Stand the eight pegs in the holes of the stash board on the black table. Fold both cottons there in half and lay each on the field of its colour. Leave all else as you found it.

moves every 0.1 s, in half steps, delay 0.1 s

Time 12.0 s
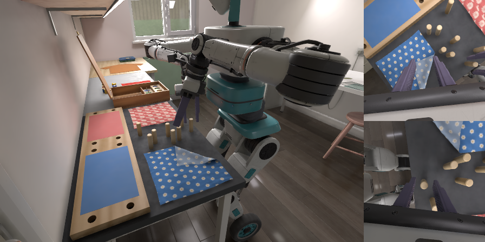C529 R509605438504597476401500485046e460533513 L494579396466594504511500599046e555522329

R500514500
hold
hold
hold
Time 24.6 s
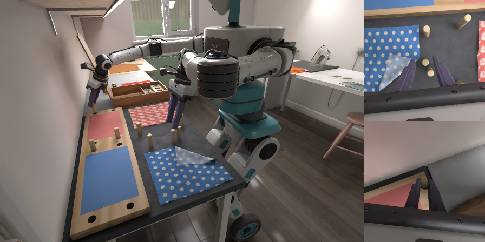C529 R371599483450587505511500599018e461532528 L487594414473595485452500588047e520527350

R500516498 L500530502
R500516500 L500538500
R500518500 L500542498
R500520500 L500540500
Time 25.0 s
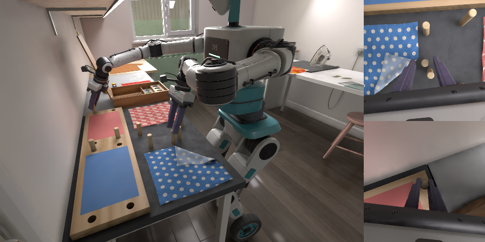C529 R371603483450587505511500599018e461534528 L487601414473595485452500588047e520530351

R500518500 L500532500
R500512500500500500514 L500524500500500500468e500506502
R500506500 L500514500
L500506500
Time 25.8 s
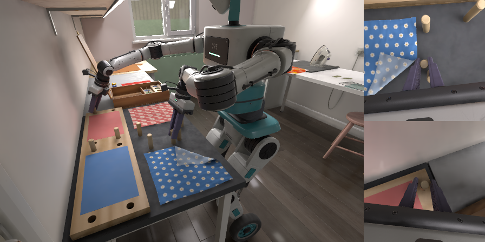C529 R371607483450587505511500599032e461535527 L487608414473595485452500588019e520534351

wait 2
R500496500 L500496500
R500480500 L500482500
R500460500 L500462500
R505432497500498500500 L500436498
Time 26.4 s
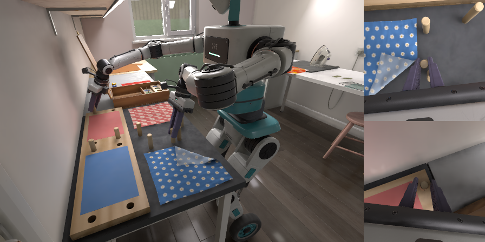C529 R371603483450587505511500599032e461535527 L487605414473595485452500588019e520533351

R517418497502492498514 L497418493
R542432489503482496500 L486416473500498500500
R566460481503472496500 L474428451500494500500
R577484479505466497500 L461456429500492500500
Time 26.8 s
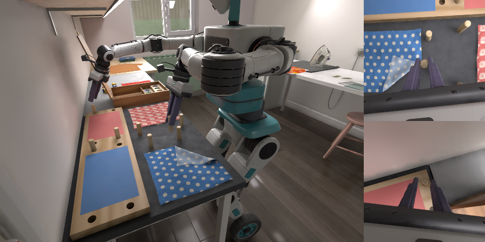C529 R377589481451587501501499600043e461528533 L485588410473595485451499587019e522524348

R581498477505464495500 L454482415498494500500
R581504475505464495500e515492543 L453496409498494500500
R583506478505464495500e512490535 L453500407500492500500
R583506478505464493500 L453500409500492502500
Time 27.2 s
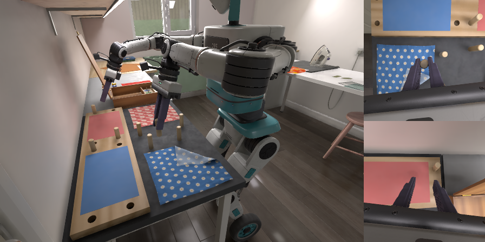C529 R395587476454588492474495596046e465526545 L475584391474595484447500585019e532522340

R583504478505464493500 L451500408498492502500
R583502478505464495500 L450500410498492502500
R583504478505464495500 L452500411500492502500
R583506478505464493500 L453500409500492502500
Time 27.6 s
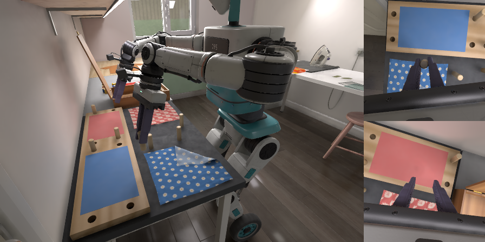C529 R414588471461590484448493585046e468526551 L464584371475595482442500581019e539523336

R583504478503464492500 L451500408498492500500
R583504480503464494500e506496511 L450500410498492500500
R583504480505464495500e503490505 L452500411500492502500
R583504480505464495500 L453500409498492502500
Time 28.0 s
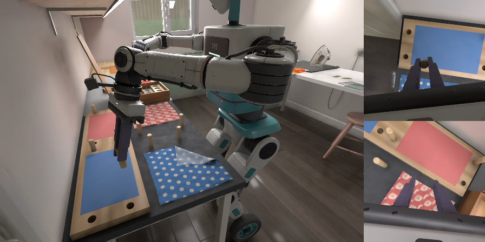C529 R432589466470592477426493567046e469525555 L453584350477595481437500577019e539524336

R583502478505464495500 L450500410498494502500
R583502480505466495500 L450504412498494502500
R585504480505466495500 L453516417500492502500
R583504480505464495500 L466546439
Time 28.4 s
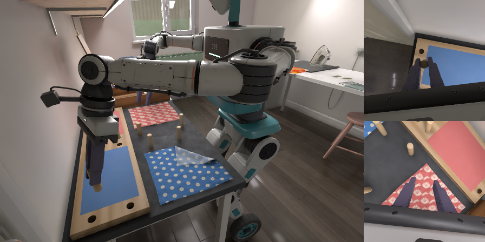C529 R451589461479594474411493545046e469525554 L443585330478595480433500574019e533525339

R582502482505464493500 L479570466498498502500
R584502482505464493500e490494478 L490566486
R584502482503464494500e490492476 L496546499
R582502482503464494500 L500524502
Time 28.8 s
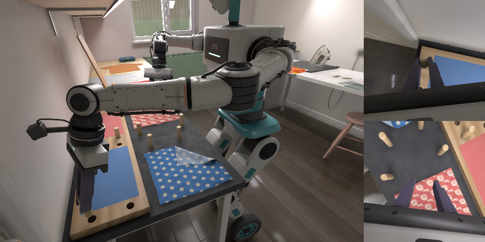C529 R470590457491596473402496518046e467524550 L439598323478595479431500573019e528530342

R582504482505466495500
R585506480505468495500
R582510482503470496500
R567514487503480496500
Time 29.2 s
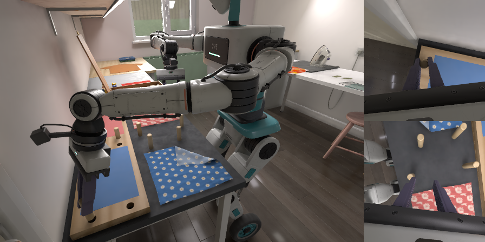C529 R489591452501597475400499492046e464524541 L439600323478595479431500573019e528531343

R546516490500492498500
R521510494
R506504499
hold
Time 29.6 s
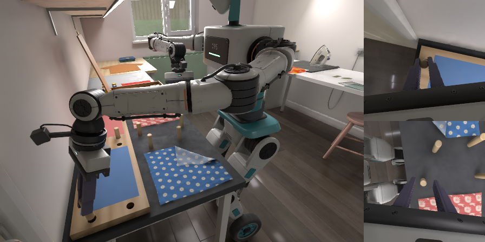C529 R497594450503597476401499485046e462526534 L439600323478595479431500573019e528531343

hold
R498508500 L500506500
R500520500 L500512502
R500530500 L500516502
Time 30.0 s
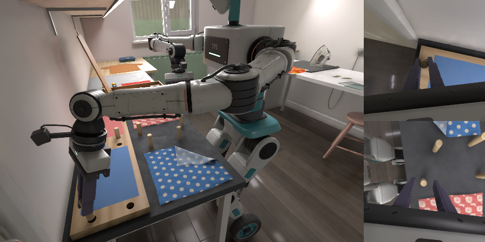C529 R497595451503597476401500485046e462526534 L439601323478595479431500573019e528531343

R500538500 L500518500
R500542500e500518498 L500520500
R500540500 L498520500
R500532500 L500516500
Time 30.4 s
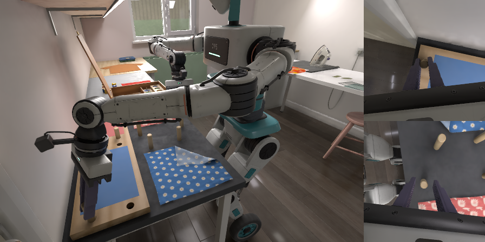C529 R497604451503597476401500485046e462530534 L438605324478595479431500573019e528533343

R500524500500500500468 L500512500500500500514
R500514500 L500506500
L500504500
hold
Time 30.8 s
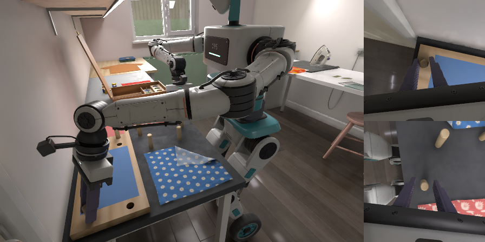C529 R497608451503597476401500485046e462534534 L439607323478595479431500573033e528534343

hold
hold
hold
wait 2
R500482500 L500480500
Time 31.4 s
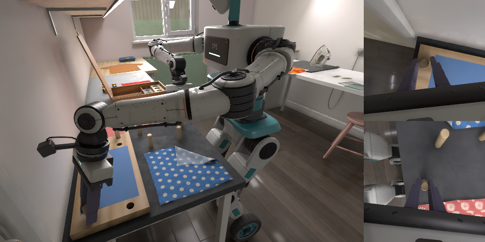C529 R497608451503597476401500485019e462534534 L439607323478595479431500573033e528535343

R500460500 L500458500
R498434502 L503432505
R493416503502502500500 L509418516500504500513
R474416510502514500500 L523432543500512500500
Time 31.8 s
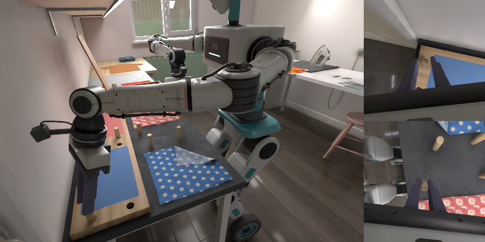C529 R496597451503597476401500486019e462529535 L439596324477595479432500573033e529531342

R452430518500526498500 L539460571500520498500
R437458524500530498500e516472551 L548484587501526496500
R431482527500534500500 L551498594501528496500e538494478
R431494525500536500500 L553504596503528496500e536492482
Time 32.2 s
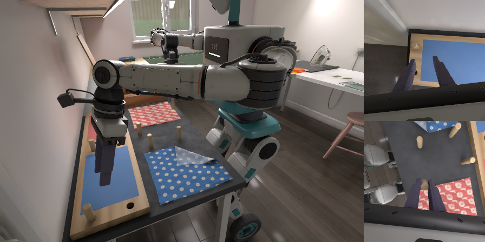C529 R485584455499597476400500505019e464520542 L448588340475595482445501583046e537526337

R431500527500536502500 L553506596503528496500
R431502527502534502500 L553508596503528496500
R431500527502534500500 L553506596503528496500
R431500527500536500500 L553504596503528496500
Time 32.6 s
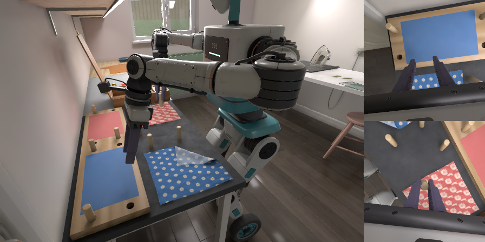C529 R470584461492597477405500532019e468520551 L460589362473596489463501593046e543525333

R430500529500536502500 L553504596501528496500
R430500529500536502500 L553506596501528496500
R431500527500536500500 L553506596503528496500
R432500527500534500500 L553504596503528496500
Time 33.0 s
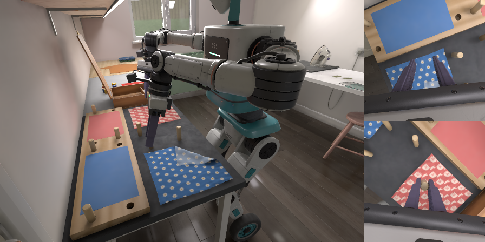C529 R454584467486597480418500557019e470521556 L472590383473596494484501599046e543526333

R432500527502534500500 L553504596503528496500e473496514
R432500529502536502500 L553504596503528496500e466492519
R431500527500536502500 L551504594501528496500
R431500527500534500500 L550506590500526498500
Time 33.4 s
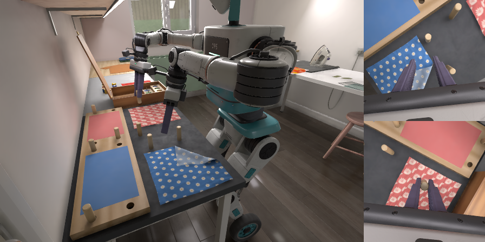C529 R439584474481597485437500577019e471522557 L484590404475597501506501600046e537525337

R432500527500534500500 L547510583502522498500
R434500527500536502500e497492493 L536516563502514498500
R432500529500536502500 L524516541
R430498529500534502500 L511510520
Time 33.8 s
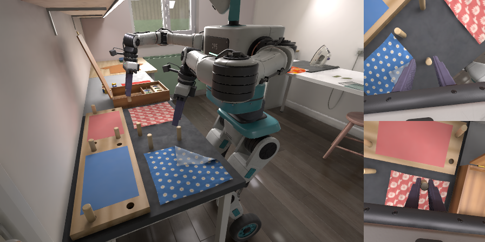C529 R424584480478597490460500592019e470521555 L493593420476597504520501598046e527526343

R432500527502534500500
R434500527502536500500
R434502529500536502500
R432506529500534502500 L500500500
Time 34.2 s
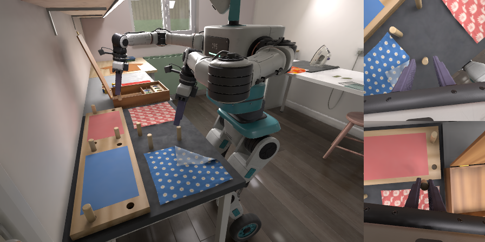C529 R409584486477597497486500599019e468521551 L493594421476597505519500598046e525527345

R437516526500532502500
R450544520500526502500
R465570514500518502500e491522480
R482566509502510500500
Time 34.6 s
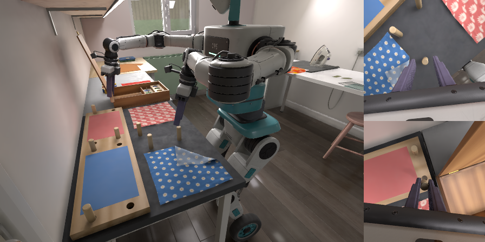C529 R396591492476597502509500600019e465524545 L493594421476597505519500598046e525527345

R495546503
R502524500
hold
hold
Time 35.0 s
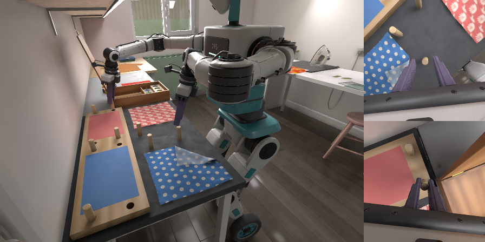C529 R395600493476597503511500599019e464527543 L493594422476597505519500598046e525527345

hold
R500506498 L500510500
R501512496 L502520500
R500516498 L502530500
R500518500 L500538502
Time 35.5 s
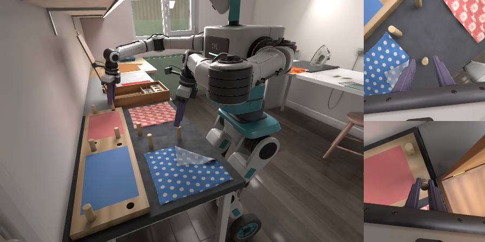C529 R395601492476597503511500599019e464528543 L494596421476597505519500598046e525528345

R500520500 L498542502
R498520500 L500540500
R500516500 L500532498
R500510500500500500514 L500522500500500500469
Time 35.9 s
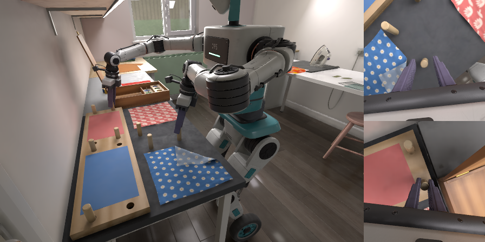C529 R395605492476597503511500599019e464530542 L494605422476597505519500598046e525533345

R500506500 L500514500
L500506500
R500502500
hold
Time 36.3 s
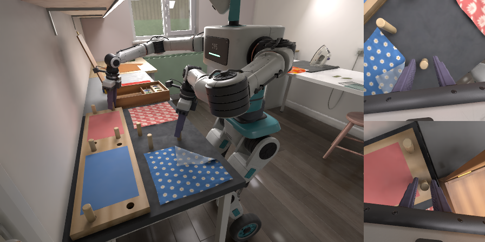C529 R395607492476597503511500599033e464531542 L494608422476597505520500598046e525535345

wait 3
R500500500
hold
hold
R500484500 L500484500
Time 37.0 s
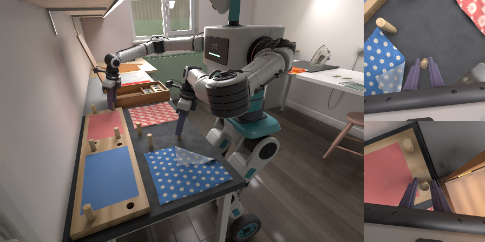C529 R395607492476597503511500599033e464531542 L494608422476597505519500598019e525535345

R500464500 L500462500
R502438498500498502500 L498438500
R507424493500496502513 L494422499
R523432473497488504500e506468513 L475418494
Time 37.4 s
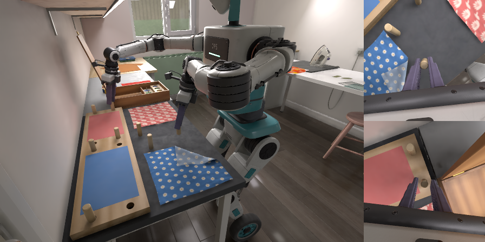C529 R395597492475597503510500599033e464528543 L493598422476597505519500598019e525531345

R539452452497476506500e506474513 L451426488
R549476439497472508500e506488513 L430452484
R552494434496470510500e504500511 L412478481500498500500
R552502434496468510500e501502504 L402494477
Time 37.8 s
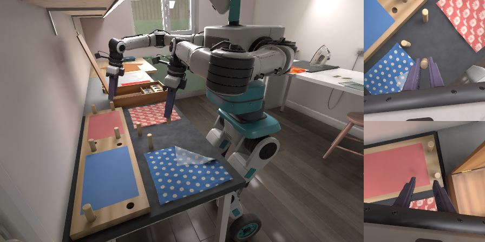C529 R404588481470595495493502600046e466523546 L481584419477597505519500598019e525523346

R554504434496468510500 L403500475
R556504432496468510500 L403502475500498502500
R556504432494468509500 L402502477
R556504434494470509500 L402502477
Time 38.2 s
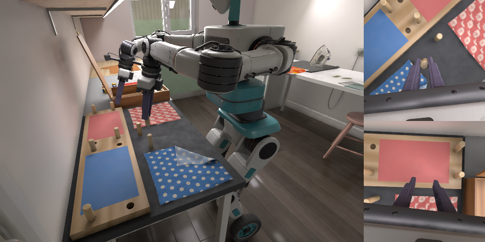C529 R416589466465592485468503595046e466524547 L459584414478597505518499598019e520523350

R554502434494470509500e494502485 L402502477499498504500
R554502432496468510500e493498481 L403510475
R556504432496468510500e492504476 L411524477
R556502432496468510500e492508476 L436550485498498502500
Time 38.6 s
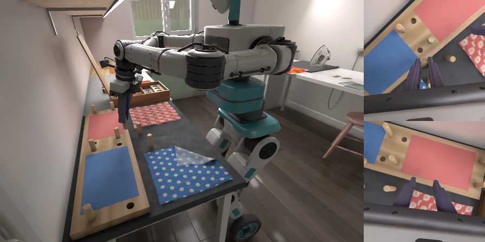C529 R429589451463589473446502584046e464524544 L438585409477597505517499599019e513524358

R558502435494468509500e493504472 L463568492
R558508435495472507500 L485566495
R553510438497476506500 L496546499
R542516454499486504500 L500526500
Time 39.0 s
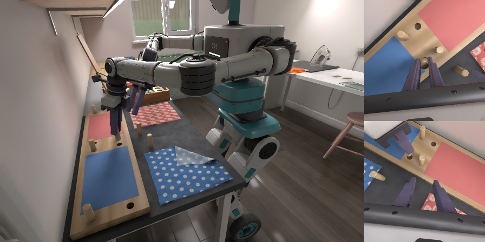C529 R441591436464585462428501570046e462526537 L431598407477597504516500599019e510530364

R527516470500494502500
R513510486
R503504496
R500500500
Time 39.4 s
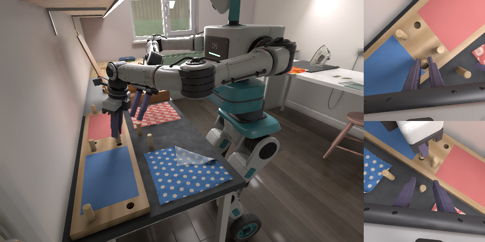C529 R446593430465585461425499566046e461528531 L431600407476597504516500599019e510531364

hold
R500500500
R500508500 L500506498
R500520500 L500512498
R500530500 L500516500
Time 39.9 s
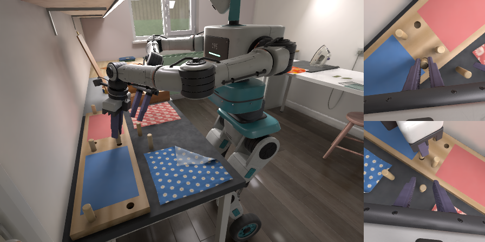C529 R446595430465585461425500566046e461528531 L431601407476597504516500599019e510532364

R500538500 L500516500
R500542500e500518498 L500518500
R500542502e501516496 L500522500
R500534500 L500518500
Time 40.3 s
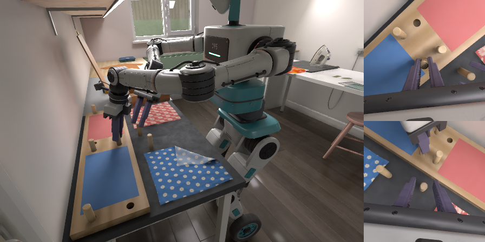C529 R446603430465585461425500566046e461532530 L431605407476597504516500599019e510534364

R500524500500500500469 L502510500500500500514
R500512500 L502506500
L500504500
hold
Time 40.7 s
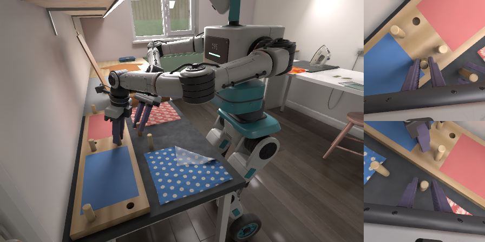C529 R446608430465585461425500566024e461535530 L431607407476597504516500599032e510535364

hold
R500500500
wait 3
R500484500 L500484500
R500464500 L500466500
R500438500 L500444500
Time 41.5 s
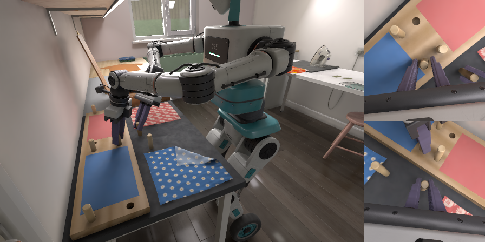C529 R446606430465585461425500566018e461535530 L431606407476597504516500599033e510535364

R494420501 L505432497500500500513
R476416498 L520432479
R456424495e501454504 L537446462500502500500
R430450492500502500500e500470498 L555474453e547486439
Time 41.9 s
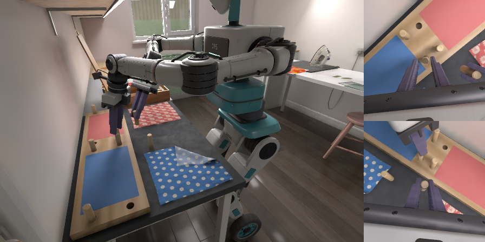C529 R444590430465585460425500566018e461527531 L433592405476597503516501599033e511528361

R411476489e498494489 L572498459500504498500e555490438
R406494480e496504475 L578508493
R408502470498502502500e495504459 L581510526500502498500
R415502453498504502500 L574512539500502498500
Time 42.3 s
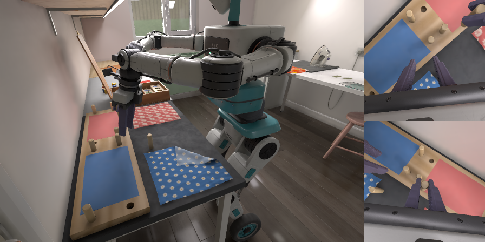C529 R426583427465585461425500567018e461523528 L447589398476597504519500598046e522526348

R423502440 L567516538
R431510431500502502500 L550518529
R440524433 L533518520
R459550453500502502500 L514510511
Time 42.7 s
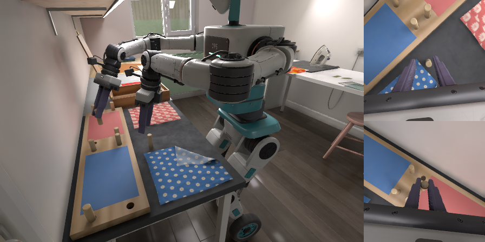C529 R408584415465585461427501568018e460526511 L462592406476597504519500598046e526527345

R476568474 L503504505
R490564490 L500500502
R496546497
R500524498
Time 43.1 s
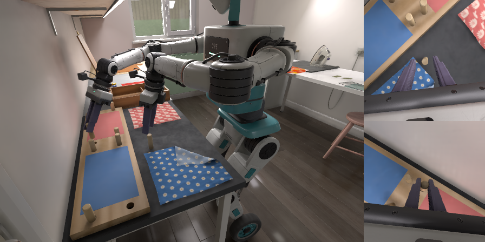C529 R402596408464585461427500569018e462533500 L464594407476597504519500598046e526527345

hold
hold
hold
R500504500 L500508500
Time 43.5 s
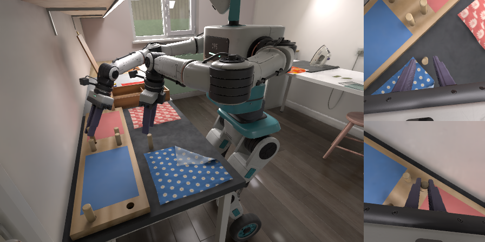C529 R402599408464585461427500569018e463535500 L464594407476597505519500598046e526527345

R500510498 L500520500
R500516498e501498496 L500532500
R500518500e500498498 L500538500
R500518502e500508498 L500542500
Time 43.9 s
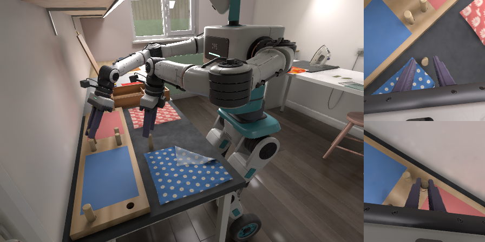C529 R402602408464585461427500568018e463535499 L464599407476597505519500598046e526529345

R500520500 L500540500
R500516500 L500534502
R500512500500500500514 L500524500500500500469
R500508502 L502512500
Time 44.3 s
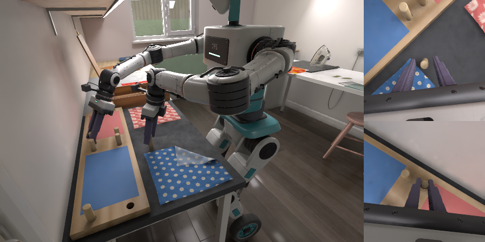C529 R402605408464585461427500568018e463537499 L464607407477597505519500598046e526533345

R500504500 L500504500
hold
R500504500
hold
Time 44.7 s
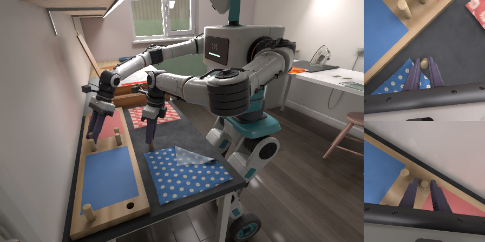C529 R402606408464585461427500569032e463538499 L464608407477597505519500598019e526534345

hold
hold
hold
R500482500 L500482500
R500462500 L500460500
